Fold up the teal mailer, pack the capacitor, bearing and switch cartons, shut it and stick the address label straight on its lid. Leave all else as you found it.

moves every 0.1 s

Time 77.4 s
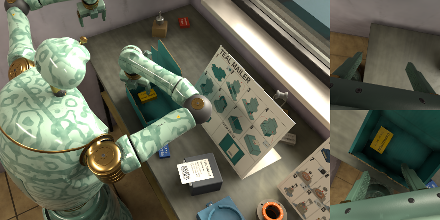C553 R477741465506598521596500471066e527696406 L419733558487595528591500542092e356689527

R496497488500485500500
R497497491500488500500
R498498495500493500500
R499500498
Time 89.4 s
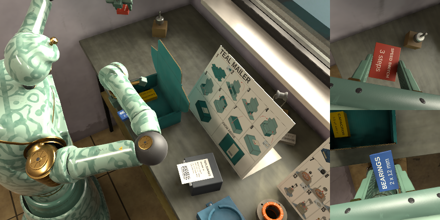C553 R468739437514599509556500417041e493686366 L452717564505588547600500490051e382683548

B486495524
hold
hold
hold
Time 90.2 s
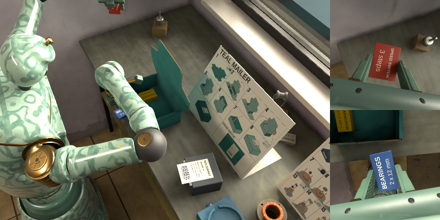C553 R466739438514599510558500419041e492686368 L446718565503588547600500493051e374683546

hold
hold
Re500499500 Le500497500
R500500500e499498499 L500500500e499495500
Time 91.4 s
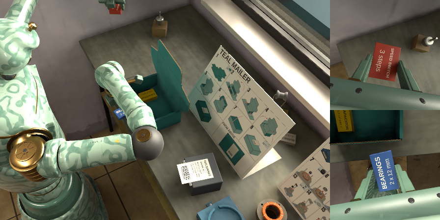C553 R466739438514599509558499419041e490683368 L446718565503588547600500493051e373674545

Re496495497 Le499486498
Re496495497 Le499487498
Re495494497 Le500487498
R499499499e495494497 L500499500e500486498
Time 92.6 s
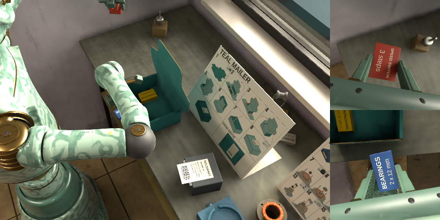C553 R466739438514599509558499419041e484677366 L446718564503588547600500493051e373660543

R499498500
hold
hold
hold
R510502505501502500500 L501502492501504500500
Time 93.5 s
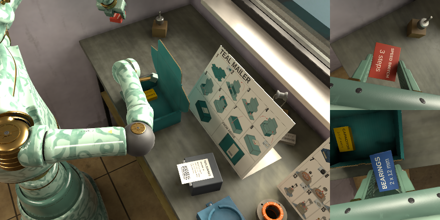C553 R481743445514599508551500414041e484680369 L449722553513588546596500472051e372661543

R541511521501507500500 L507512467500517500500
R535509518501506499500 L507513466500517500500
R527506514501505499500 L507513466500517499500
R515503508 L507513466500517499500e505505499
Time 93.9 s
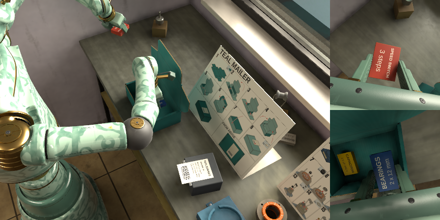C553 R494747452515599508544500410041e482683376 L452728539525587542586499449051e373664543

L507512466500517500500e505503499
L507512465501518500500e508505498
L507512465501518499500e508506498
L506514466501517500500
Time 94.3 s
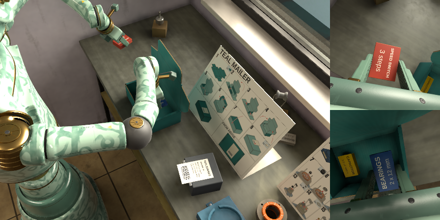C553 R495747453515599508544501410041e482683376 L455733524535587535570500429051e376666543

L506512466500517500500
L506513465500517500500
L506512466500517500500
L505511471500515500500
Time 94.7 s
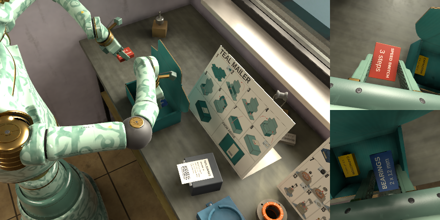C553 R495747453515599508544501410041e482683376 L458739510542587525551500414051e381670541

L504507478500511499500
L502504488500506499500
L500501496
hold
hold
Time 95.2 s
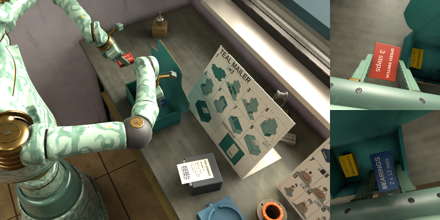C553 R495747453515599508544501410041e482683376 L459741505545587522544500410051e383672540

hold
R502512499
R505526499
R505537501
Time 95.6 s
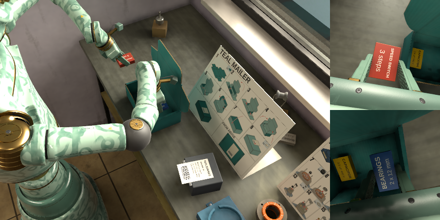C553 R496754452515599508544500410041e481687377 L458741505545587522544500410051e383672540

R504541502
R502539502
R501533501
R501523500
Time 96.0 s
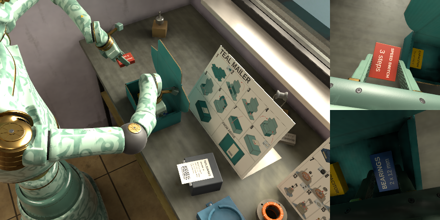C553 R498770453515599508544500410041e477696380 L458741505545587522544500410051e383672540

R500514500
R500506500
R499501499500500500510
R499501499500500500507
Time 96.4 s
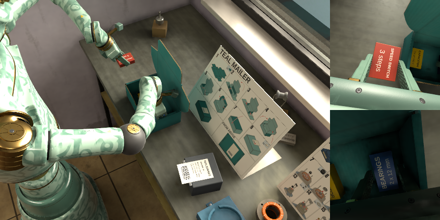C553 R497772453515599508544500410051e476698380 L458741505545587522544500410051e383672540

hold
hold
hold
R500499500
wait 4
R498486499 L505500492
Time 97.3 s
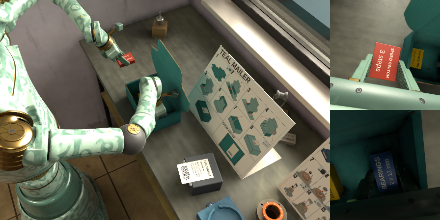C553 R498772453515599508544500410048e476698380 L458741505545587522544500410051e383672540

R497472498 L511501483
R498459497 L516502474
R497453496 L519502470e533499482
R501452490 L521503469
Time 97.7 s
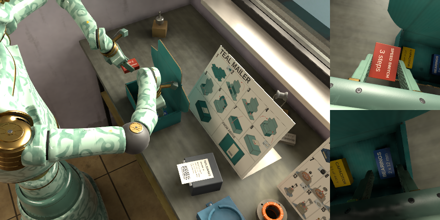C553 R496757452516598508544500410048e480690377 L465742496545587522544500410051e394672535

R506458481 L521503469
R515474469 L522504469
R522490459 L523505470
R525498454 L524506471
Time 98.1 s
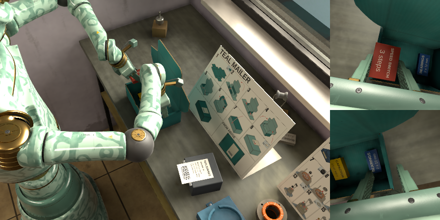C553 R502745440515598508544500410048e483683364 L474744483544587522544500410051e407674525

R526500454 L525506472
R526500454500501500500 L524505472
R525499455 L523506473
R522499461 L520506477
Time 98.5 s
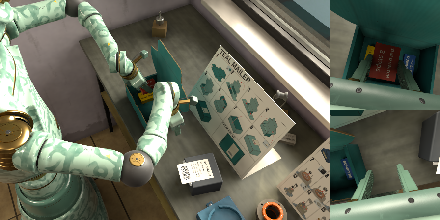C553 R513745421515598508543501410048e483683347 L485747471544587522544500410051e417678513

R516499471 L516504483
R508499484 L509502491
R502499495
L499499500
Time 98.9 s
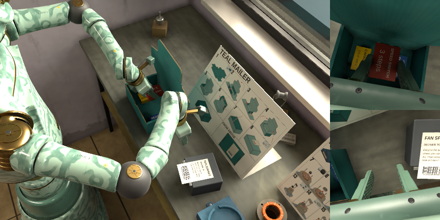C553 R518745412515598508543501410048e482683341 L490748467545587522544500410051e421679508

hold
hold
hold
L502511502e502504497
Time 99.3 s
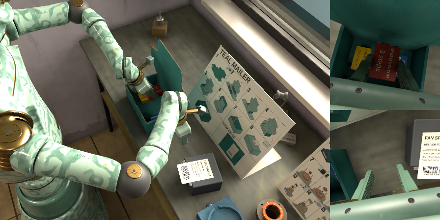C553 R518745413515598508543501410048e482683342 L490749467545587522544500410051e421679508

L504524503501499500500
L505535503
L504539503
L503538502
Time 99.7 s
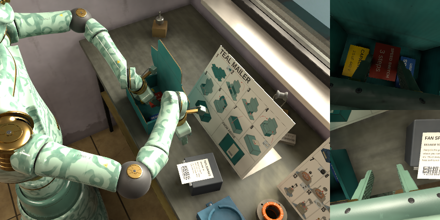C553 R518745413515598508543501410048e482683342 L492764468544587523545501411051e421687504

L502534502
L501525501
L500514500
L499506500
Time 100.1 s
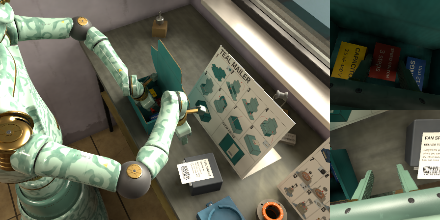C553 R518745413515598508543501410048e482683342 L492773469545586523545501411051e421694501

L499502500500500500510
L499502500500500500508
hold
hold
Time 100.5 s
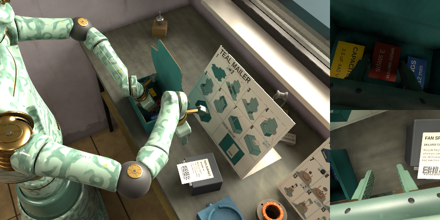C553 R518745413515599508543501410048e482683342 L492774468545586523545500411059e421695501

hold
hold
hold
R501498501501497500500 L498486499e502489503
R503496503502492499500 L496471498e502479508
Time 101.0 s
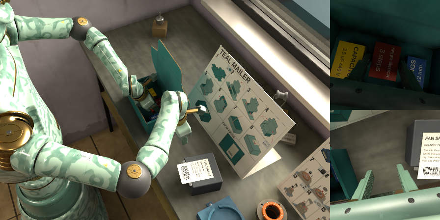C553 R518745413515598509545501411048e482683341 L492771468545586523545500411059e421693502

R503493505503489499500 L496458498
R503492507504487499500 L495450498
R504492507505486499500 L493447504500502501500
R505492507505485499500 L491449512499505501500
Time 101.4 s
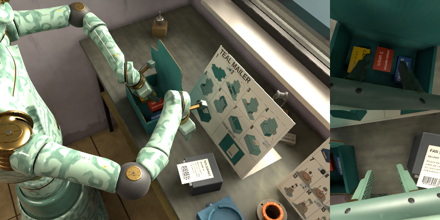C553 R520742415514598517561505421048e481684341 L490752468545586522544500410059e420681508

R505491507505485499500 L490455524499508501500
R504491507505485498500 L488461533499511501500e473475537
R503492508505486498500 L487464538499513501500e467478538
R504492507504486499500 L488464538499514500497
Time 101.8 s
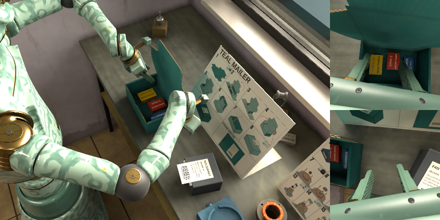C553 R522739419511596526577508436048e481684340 L485734481547587514530499404059e409670523

R504491507504486499500 L489467537499515500500
R503491507505485499500 L490471535499516500500
R504491507505485499500 L493477531499518500500
R504492506504486499500 L496484526499519500500
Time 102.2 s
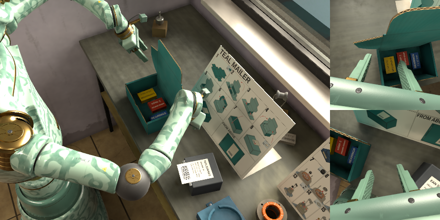C553 R523735421506594534589511455048e481685341 L481722495550587501506498400056e394667535

R503492506504486499500 L498490522499519500500
R503492507505485499500 L499493519499519499497
R504492506505485498500 L500496516500519499500
R504491506505486498497 L501498514500519499500
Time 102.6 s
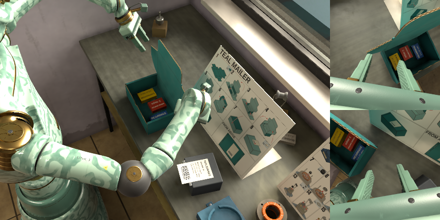C553 R525732424499591541596511476048e482686344 L481719504549586486478496402053e387669539

R503491506504486499500 L501500513499519499500
R503491506504486499500 L501501512499519499500
R503491507505485499500 L502502511499519499500
R504491506505485499500 L502503510500519499496
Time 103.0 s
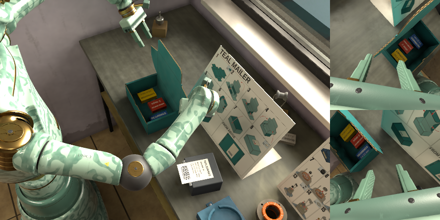C553 R527728427491589546599511498045e483686349 L482719510544585471452495412053e387673539

R503492506504486499500 L502503510500519499500
R503492506504486499500 L502502511499519499495
R503492506505486499500 L501503511499519499500
R503491505505486498500 L501503511500519499500
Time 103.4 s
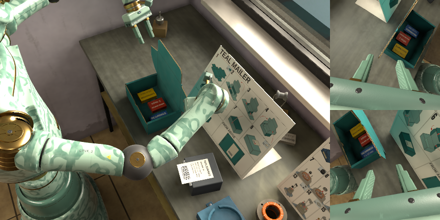C553 R528725430482586548598509520045e483685356 L483720514536584459429495429048e391677536

R503491505504485498500 L501503510500519499500
R504491505504486499500 L501503510499518499497
R503493505504488499500 L501503509499515499500
R502494504503491499500 L501502507500512499500
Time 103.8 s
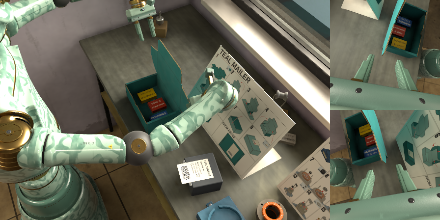C553 R530721432474583549591505540045e484682365 L484722519525583450414496450045e399678531

R501497501501495499500 L500500503501507500500
hold
R499499499500500500500
R499499500
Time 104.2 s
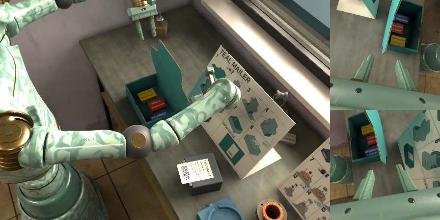C553 R530721432472583549590504544045e483681368 L484722520522583449411496455045e402678529

hold
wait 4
R499499499
hold
hold
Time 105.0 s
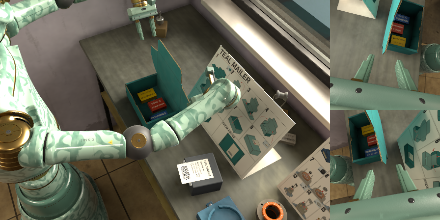C553 R530721432472583549590505544045e484681367 L484722520522583449411496455045e402678529

hold
R496506504 L502506497
R493513507500500499497 L504514492500500499497
R491520511 L505521487
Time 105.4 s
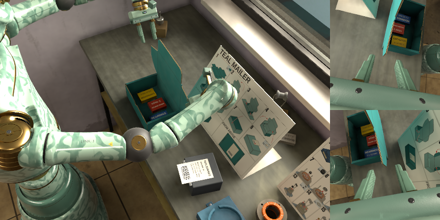C553 R528724434472583549590504544042e483683367 L485726518522583449411496455042e402679529

R490523512501501499495 L506523485501501498496
R490521511501501499500e498512495 L506521486e503508496
R493516508501501499500 L505517489
R496509504 L502509494
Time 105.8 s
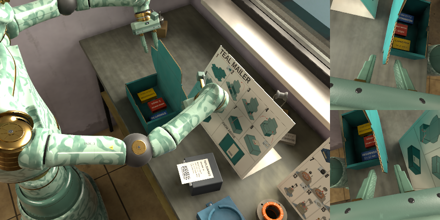C553 R525733438474583550590502543038e482688366 L487735512523583449410498456039e404683527

R498503502
hold
R499499500500500499497 L499499500500500499497
hold
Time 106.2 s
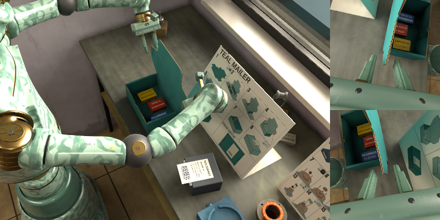C553 R525733439475583550590501543035e482689366 L487735512524583449410499456036e404684527

L500499500500500500500
hold
R500499500500500500465 L500499500500500500464
hold
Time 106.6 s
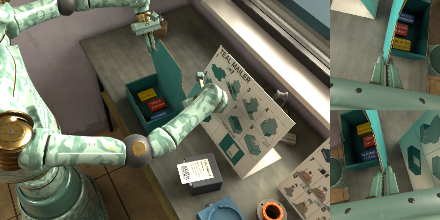C553 R525733439475583550590502543002e482689365 L488735512523583449410499456002e404684527

hold
hold
R498500499500502501500 L498500499501497500500
R495500498500507500500 L496500497501493499500
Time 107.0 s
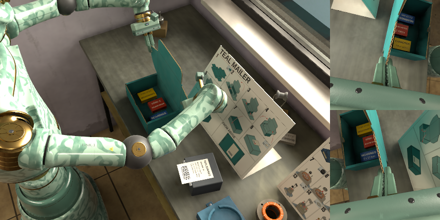C553 R525733439476583551591501541002e482689365 L487735512525583450412498453002e403684527

R492500497500512500500 L494500496501488499500
R489500496500516500500 L492500494500484499500
R488500497500518500500 L491500493500482499500
R487500497501519500500 L492500493500481498500
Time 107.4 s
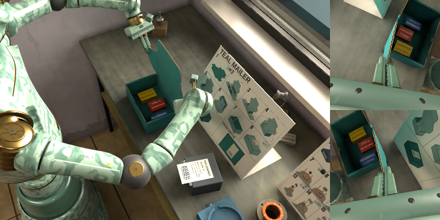C553 R521733437491583555598499517002e481692351 L484735510537583459425500434002e393684534

R487500498501519501500 L493500492500481498500
R487500499500519501500 L493500492500481499500
R487501500500519501500 L493500491500481499500
R487501501500519501500 L494500491500481499500
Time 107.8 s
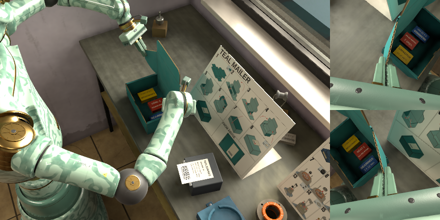C553 R516733437509582557599498488002e480693341 L481735506549582471447502415002e385682539

R488501501500519501500 L495500491501481499500
R488501502501518501500 L496500491501481498500e498492502
R489502503501518500500 L497500490500481498500
R489502504501519501500 L497500490500481499500
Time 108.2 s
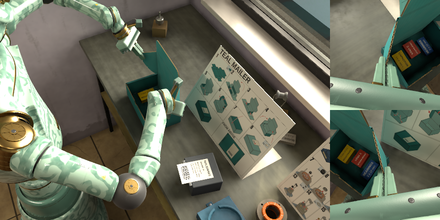C553 R511734438525581553592497461002e479693338 L479735502557581487474502403002e383680540

R489502504501519501500 L498500490500482499500
R490502505501519501500 L499500490500482499500
R490502506501519501500 L500501489500481499500
R491502506501518501500 L500501489500481499500
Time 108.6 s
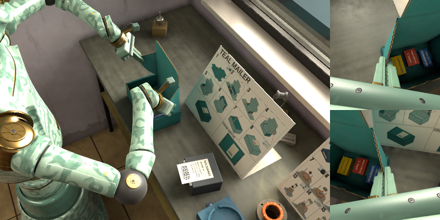C553 R507734440540580545577498436002e479694342 L478735498560580503502502400002e386681538

R492502507501518501500 L500501490500481499500
R492502507501518501500 L501501490500481499500
R492502508501519500500 L502501490500481498500
R493502508501519500500 L503501490500482498500
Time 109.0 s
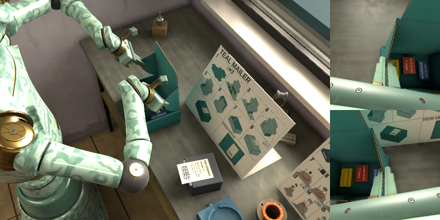C553 R503734443552578534556499417002e480697351 L478736494559578519530500405002e394683534

R494502509502519501500 L503500490500482499500
R495502509502518501500e500501527 L504500490500481499500
R495504507503515497500 L502503491501484496500
R493507502505509492500 L497507493504491491500
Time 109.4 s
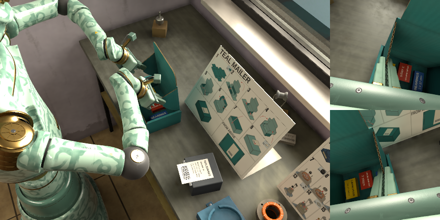C553 R501735446562575524534501406002e480698361 L479736490557575534553498415002e403684527

R491511498507504488500 L492510494507497488500
R490513495507500485500 L490512495509500486500
R490514494507498484500 L490514496510502485500e494520499
R492515494507497484500 L490515498511504485500e493520498
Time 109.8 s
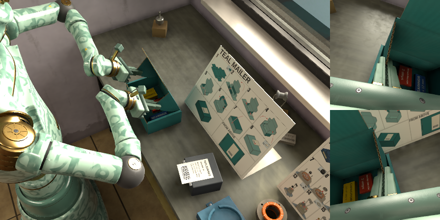C553 R497740444577556531535504406002e476706358 L475742488572556541551496414002e401692526

R493515494507497483500 L491515499511504485500e493521497
R494516494506496483500 L492516500512504485500e494521495
R495515494505495484500 L493515500511504487500
R496512495503496487500 L495512500510503490500
